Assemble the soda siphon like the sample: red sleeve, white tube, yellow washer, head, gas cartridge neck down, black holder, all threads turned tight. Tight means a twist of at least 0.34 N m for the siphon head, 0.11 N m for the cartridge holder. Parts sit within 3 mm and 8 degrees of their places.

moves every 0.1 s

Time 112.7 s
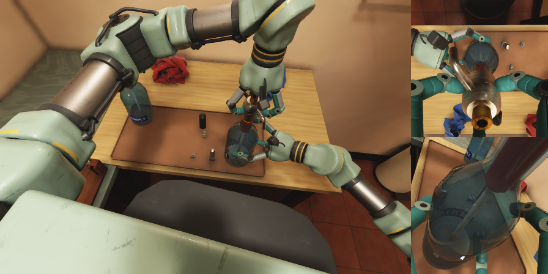C557 R531639336424537553557499582101t500428645i546527647m459528647e612616244 L527600333500600501407500463040t500531633i523486632m478487632e460560340 E514557

Rt502539500m504473497
Rt502539500
Rt502539500m504473497
Rt502539500i473471491
Rt502539500m503474497 L498501501497499497500
Rt502539500 L497504502493498494500
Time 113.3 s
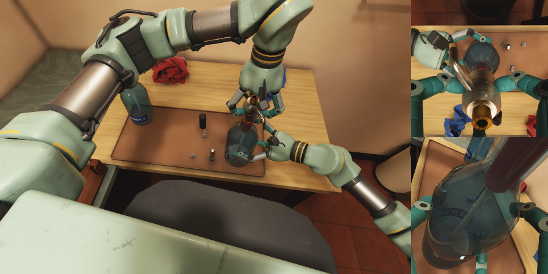C557 R531639336424537553557498582101t500428645i546526647m458528647e612616244 L528601333502600499407501463040t500531633i523486632m478487632e460561340 E514557

Rt502539500 L496509503489495491500
Rt502539500 L495513503488492489500
Rt502539500 L495510503490488492500
Rt502539499i472471490m502474497 L495502502493485496500
Rt502540499 L497496501496483500500
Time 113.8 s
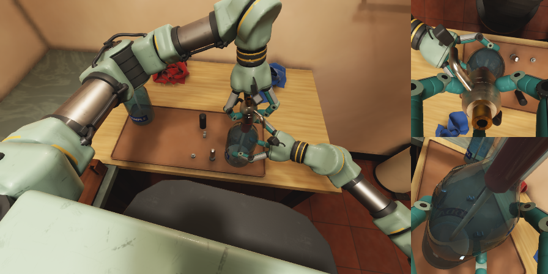C557 R531639336424537553557498582101t500428645i546526647m458528647e612616244 L527605334513598487413505451040t500531633i523486632m478487632e454572339 E514557

Rt502540500 L498497500497482502500
Rt502540500 L499500500498483502500i481515486m518512487
Rt502540500 L500502498498484502500
Rt502540500 L501502497499487502500
Rt502540500 L502501496500490503500
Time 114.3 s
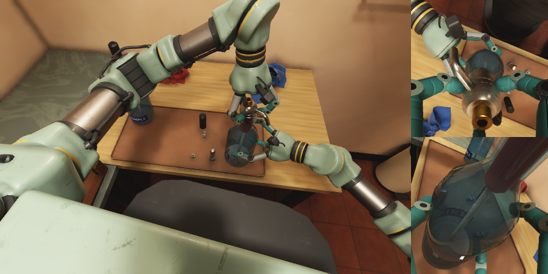C557 R531639336424537553557498582101t500428645i546526647m458528647e612616244 L527605334514598487428501430040t500531633i523486632m478487632e456578337 E514557

Rt502540500 L502500497503493505500
Rt502540500 L502501497505497507500
Rt502540500 L501500498506499508500
Rt502540500 L500500499505500506500
Rt502540500
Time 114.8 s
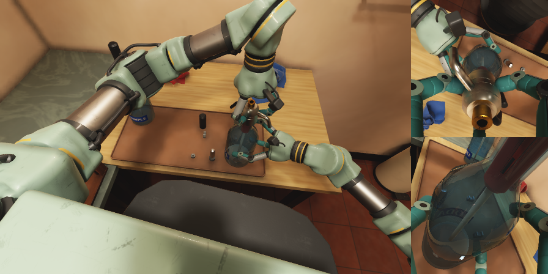C557 R531639336424537553557498582101t500428645i546526647m458527647e612616244 L527606334505600494431499427040t500531633i523487632m478487632e460576337 E514557

Rt502540500
Rt502540500
Rt502540500
Rt502540500
Rt502540500 Lt500482490i481515487m518512488
Rt502540500 L499498500
Rt502540500
Rt502540500
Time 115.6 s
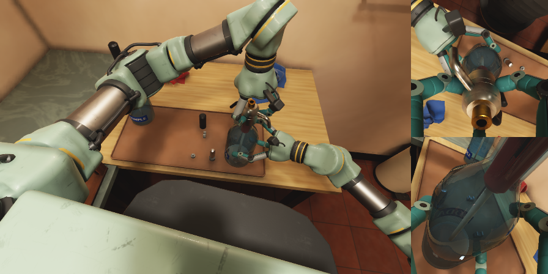C557 R531639336424537553557498582101t500428645i546526647m458527647e612616244 L527606334505600494431499427039t500531633i523487632m478487632e461576337 E514557

Rt502540500
Rt502540500m503475497
Rt502540500
Rt502540500
Rt502540500
Rt502540500
Rt502540500 L498498500501501499500
Rt502540500
Rt502540500
Rt502540500 L499498500500500500500
Rt502540500i473472491
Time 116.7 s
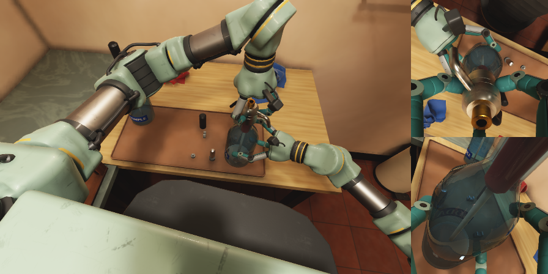C557 R531639336424537553557498582101t500428645i546526647m458528647e612616244 L527606334506600495431500428039t500531633i523487632m478487632e460576337 E514557

Rt502540500 Lt500482489m517512488
Rt502540500
Rt502540500
Rt502540500
Rt502540500 L498498500501500500500
Rt502540500
Rt502540500
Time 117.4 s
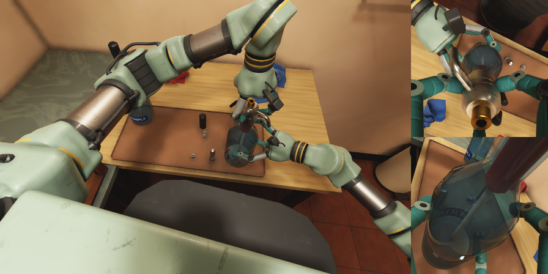C557 R531639336424537554557498582101t500428645i546526647m458528647e612616244 L527606334505600495431500428039t500531633i523486632m478487632e460576337 E514557

Rt502540500
Rt502540500
Rt502540500
Rt502540500 Lm516512489
Rt502540500
Rt502540500 L499499499499500500500
Rt502540500 L499500498498500499500
Rt502540500 L498500498495501496500
Rt502540500 L497500499493503492500
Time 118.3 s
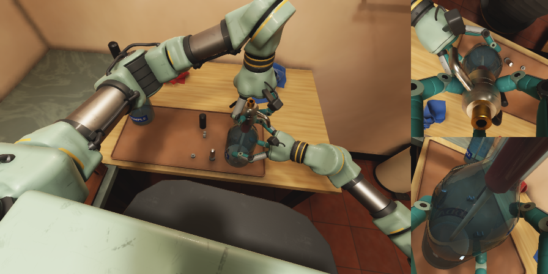C557 R531639336424537554557498582101t500428645i546526647m458528647e612616244 L527606334506600493431500428039t500531633i523486632m478487632e460577337 E514557

Rt502540500 L496501501493505492500
Rt502540500 L496501502496506494500
Rt502540500 L497501501499507497500
Rt502540500 L499499500501507498500
Rt502540500 L500500499501507499500
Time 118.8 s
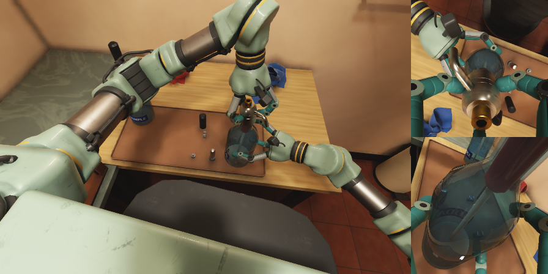C557 R531639336424537553557498582101t500428645i546526647m458528647e612616244 L527607334513598487425501434039t500531633i523486632m478487632e457581336 E514557

Rt502540500 L500500498501506499500
Rt502540500 L501500497501505500500
Rt502540500 L502499497502504501500
Rt502540500 L502500497504503503500
Rt502540500 L502500497506502505500
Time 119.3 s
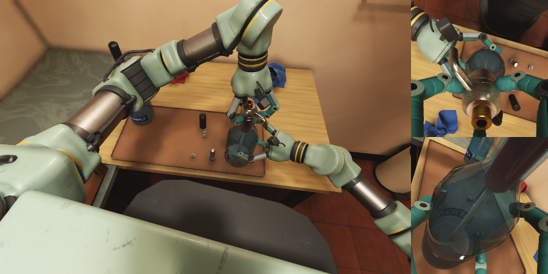C557 R531639336424537553557498582101t500428645i546526647m458528647e612616244 L527607334512598488421502439039t500531633i523487632m478488632e458580336 E514557

Rt502540500 L502501496507501507500
Rt502540500 L502500497508500508500
Rt502540500 L501500497507500508500
Rt502540500 L500500498506500506500
Rt502540500
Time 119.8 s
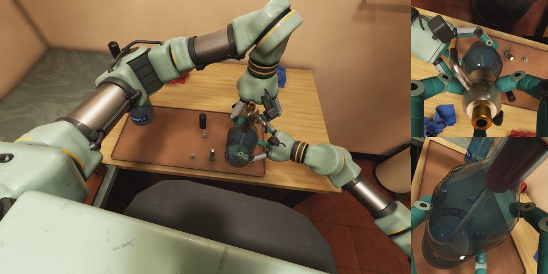C557 R531639336424537553557498582101t500428645i546526647m458528647e612616244 L528608333501600499420500441039t500531633i523487632m478488632e462574337 E514557

Rt502540500 L498500500
Rt502540500 L498500500
Rt502540500 L498501500
Rt502540500
Rt502540500
Rt502540500 Li483516486m516511489
Rt502540500
Rt502540500
Rt502540500
R499499500500500500500t502540500
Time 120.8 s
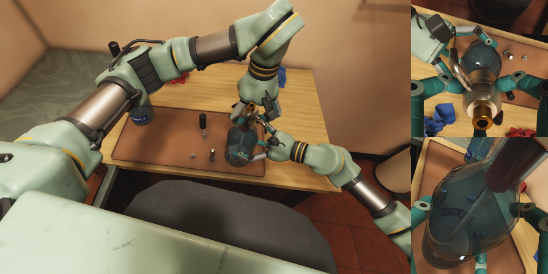C557 R531639336424537554557498582101t500428645i546526647m458528647e612616244 L528608333500600500420500441039t500531633i523487632m478488632e462574337 E514557

Rt502540500
Rt502540500
Rt502541500
Rt502541500 L499501499
R499499499500500500500t502541500
Rt502541500
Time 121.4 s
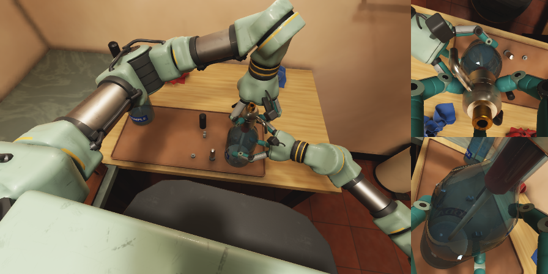C557 R531638336424537554557496582101t500427645i543527647m456526647e612616244 L528608333500600500419500441040t500531633i523487632m478488632e462574337 E514557

Rt502541500
Rt502541500i476471491m506477497
R499499499500500500500t502541500
Rt502541500
Rt502541500
Rt502541500 Li483516487m516510490
Rt502541500
Rt501521502i486486497m505491499
Rt500499500i500500501m500500501
Rt500498500i501501500m499501500
Rt500497500i503501500m497501500
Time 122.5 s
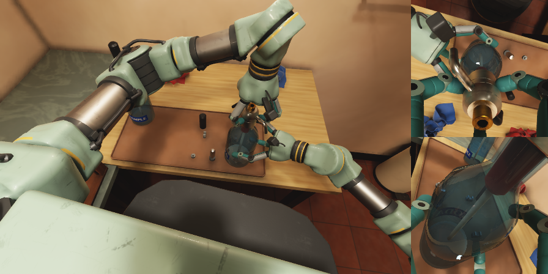C557 R532638336424537554557495582104t500425645i544528648m455527647e612616244 L528608333500600500420500441040t500531633i523487632m478488632e462574337 E514557

Rt500497500i503501500m496501500
Rt500497500i511505500m488505500
Rt500503501i512505499m488506499
Rt500509501i509503499m492504499
Rt500511501m498502499
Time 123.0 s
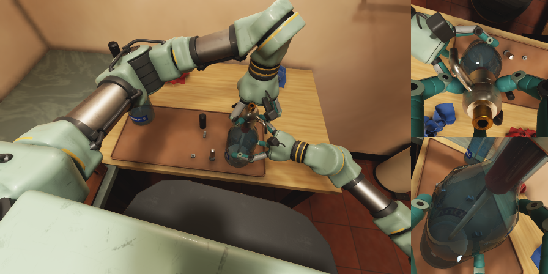C557 R531638336424537554557496582121t500425645i555533647m443532647e612616244 L528608333500600500420500441040t500531633i523487632m478488632e462574337 E514557

Rt500510501
R499501499499500503500t500510502
R498506498499500508500t500510502
R497509498502500512500t500511502 L499501499500500501500
R497508498505500513500t500510501
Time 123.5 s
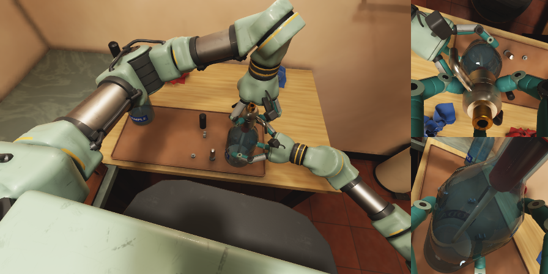C557 R531640335421532553556501583117t500431646i556533647m444534646e611618242 L528608333500600500420500441040t500531633i523487632m478488632e462574337 E514557

R498506499506501510500t500510501
R498503500504501506500t500510501m499496501
hold
Rt500510501m499494501
Rm500493501
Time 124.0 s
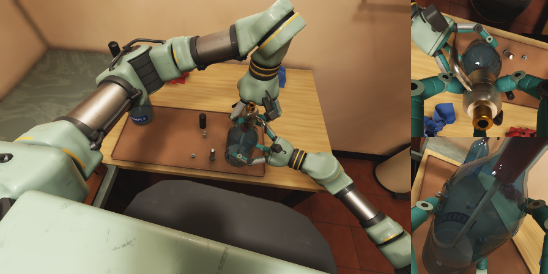C557 R530641335419522555557501582118t500433646i557533647m443537646e607622239 L528608334500600500420500441040t500531633i523487632m478488632e462574337 E514557

Rm500492501
Ri494496501m505490502
R498499502502501501500t500519501i479487500m521483501
R498498503t500530499i465479496m535476497
R498498503502501501500t500535498i462477494m539473495
R497499502t500536498i465478494m533474495
R497501501t500535498i467478494m523475496 Lt500481489i484517487m516510491
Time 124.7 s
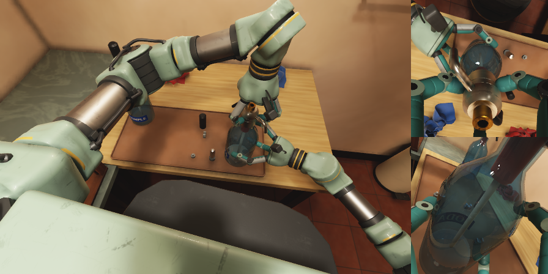C557 R531640336420521556557500582106t500431646i550531647m457534647e606622239 L528608334500600500420500441040t500531633i523487632m478488632e462573337 E514557

Rt500536498i468477494m520475497
Ri469476494m519474496
hold
Ri470475494m518473496
hold
Ri471474494m517472496
hold
Ri472474494m516471496 L499501499500506500500
L499502499500519500500e497489503
Rm515471497 L500502499500536501500e495479505
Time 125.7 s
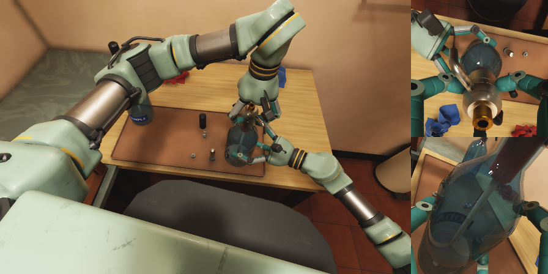C557 R531640336420520556557499582106t500430646i550529647m456532647e606623239 L528608334500600500413500450040t500531633i523487632m478488632e461573338 E514557

L500502498500553501500
Ri473474495m514471497 L500502498500564500500
R496502499 L500502497500570500500
Rt501538499i475474495m513471497 L499502497500573500500
L499502497500574500500
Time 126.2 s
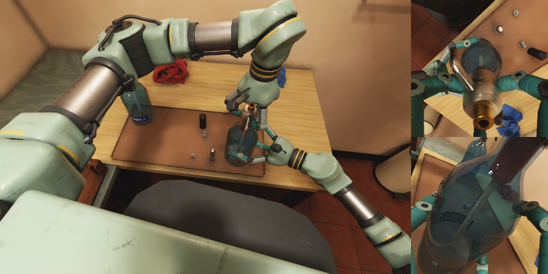C557 R531641336420520556558499582106t500430646i550529647m455532647e606623239 L528609333500600501405500530040t500532633i523488632m478488632e459563340 E514557

Rt501538499i475473495m512471497 L499502498500574500500
L498502498500573500500
Rt501538499i476473495m510471497 L498502498500573500500
L498502498500574499500m514510491e497485501
Rt501538499i477473495m509470497 L497502499500574499500
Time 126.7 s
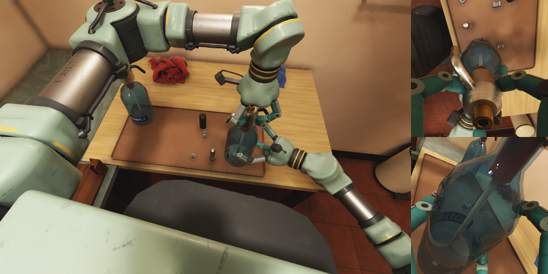C557 R531640336420520557558499582106t500430646i550529647m455532647e606623239 L527609332500600500490500600040t500532633i524488632m479488632e458554341 E514557

L497502499500574499500
Rt501539499i477472495m508470497 L497502500501574499500
L498502500501574499500
Rt501539499m507471498 L498502501500574499500
L498502501500573500500t500480488i482515487m513511491
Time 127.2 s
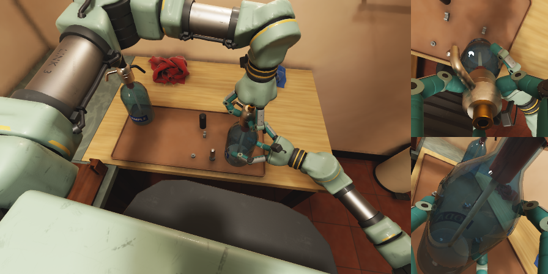C557 R531640336420520557558499582106t500429646i550528647m455531647e606623239 L526609333500600499582500557040t500532633i524488632m479487632e457546341 E514557

L499502501500573499500
L499502501500574499500e501491499
L500501501500574499500
L500502501500574499500
L501502501500574499500
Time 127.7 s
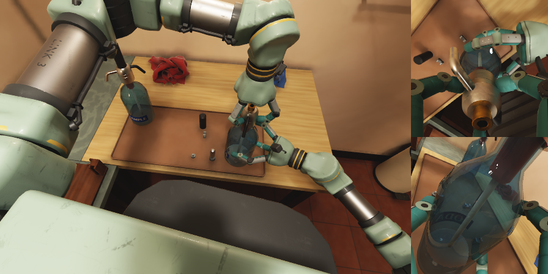C557 R531640336420520557558499582106t500429646i550528647m455531647e606623239 L526609333500600499590500457040t500531632i524487632m478487632e457540340 E514557

L501501501500574499500
L501501501500574499500
L501501500500574500500
L502501500500574500500
Rt501539499i476472494m506472497 L502501500500574500500
